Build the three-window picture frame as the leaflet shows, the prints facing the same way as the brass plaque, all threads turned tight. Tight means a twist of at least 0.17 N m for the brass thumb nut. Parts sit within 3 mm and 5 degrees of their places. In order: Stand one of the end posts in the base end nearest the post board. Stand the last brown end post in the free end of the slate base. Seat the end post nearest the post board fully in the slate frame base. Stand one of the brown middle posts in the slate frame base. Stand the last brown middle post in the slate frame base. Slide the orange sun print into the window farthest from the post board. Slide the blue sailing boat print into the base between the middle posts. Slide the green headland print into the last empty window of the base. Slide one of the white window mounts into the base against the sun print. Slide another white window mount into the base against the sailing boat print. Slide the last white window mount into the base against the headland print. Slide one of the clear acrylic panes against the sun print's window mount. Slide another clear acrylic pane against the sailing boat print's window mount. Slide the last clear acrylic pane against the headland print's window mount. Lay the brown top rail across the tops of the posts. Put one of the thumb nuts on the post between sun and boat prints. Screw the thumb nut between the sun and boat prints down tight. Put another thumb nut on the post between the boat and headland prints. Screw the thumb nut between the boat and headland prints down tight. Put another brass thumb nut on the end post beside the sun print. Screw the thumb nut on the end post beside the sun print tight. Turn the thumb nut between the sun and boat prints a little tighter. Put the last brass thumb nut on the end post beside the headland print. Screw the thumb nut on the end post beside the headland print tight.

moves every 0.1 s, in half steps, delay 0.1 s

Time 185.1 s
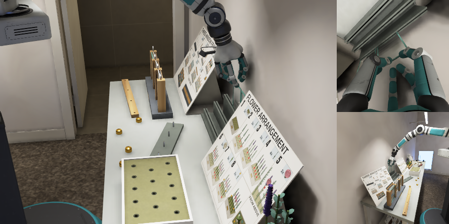C527 R559640591535594504593465510017t500484646i535489647m510513646r491513646l465488646e453525588

R498520502
R498518502
R498512500
R498506500
hold
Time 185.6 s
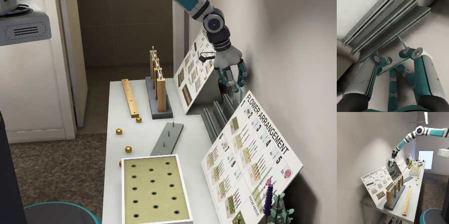C527 R559645591536593504593464510017t500484646i535489647m510513646r491513646l465488646e454528588

hold
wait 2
R496498501
R495498503
hold
hold
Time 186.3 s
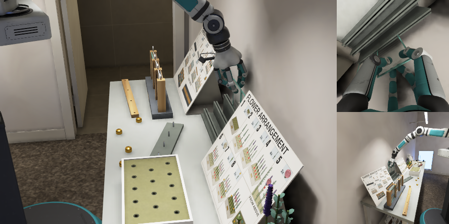C527 R559646591536593504593464510017t500484646i535489647m510513646r491513646l465488646e454528589

hold
Rt500510499i494502500m496495500r503495500l506502500
hold
Rt500509498m496495499r504494499
Rm495493496r505493496
Rt500506497m494492495r506492495
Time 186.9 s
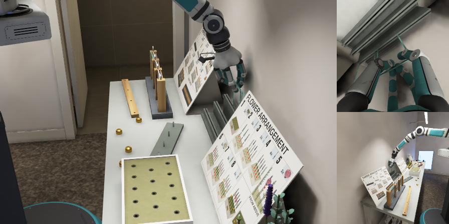C527 R559646591536593504593464510003t500493646i529490647m507508646r493508646l471490646e454528589

Rt500509496r506492495
R496498499t500510495
Rt500511494
Rt500512493
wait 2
R498488500
R498478500
R496468499
R492464499
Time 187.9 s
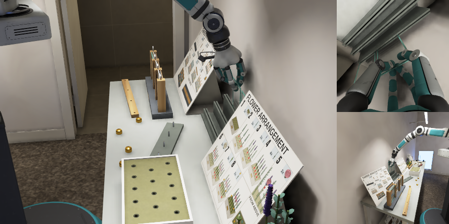C527 R559643591536593504593464510002t500495646i529491647m506509647r493509647l471490646e453525589

R476466498
R459466501
R450460518
R446456541500500502500
R441460563499500504500
